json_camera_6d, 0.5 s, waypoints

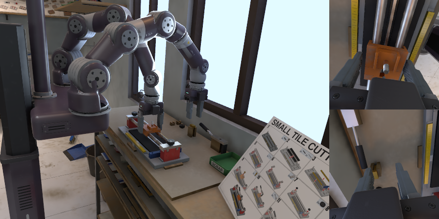R 134 25 1113, -6 95 30, -87 10 -48, 45. L -63 83 1068, -7 95 31, -87 10 -49, 82. Base. Camera 497, 6 -95 -30
{"right": {"position": [0.134, 0.025, 1.113], "rotation": [0.488, 0.295, -0.821, -0.871, 0.095, -0.483], "gripper": 0.045}, "left": {"position": [-0.063, 0.083, 1.068], "rotation": [0.492, 0.300, -0.817, -0.868, 0.097, -0.487], "gripper": 0.082}, "base": [0.000, 0.000, 0.000]}

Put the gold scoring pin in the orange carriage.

{"right": {"position": [0.143, 0.021, 1.130], "rotation": [0.488, 0.296, -0.821, -0.872, 0.111, -0.478], "gripper": 0.045}, "left": {"position": [-0.065, 0.032, 1.083], "rotation": [0.559, 0.291, -0.777, -0.827, 0.121, -0.550], "gripper": 0.082}, "base": [0.000, 0.000, 0.000]}
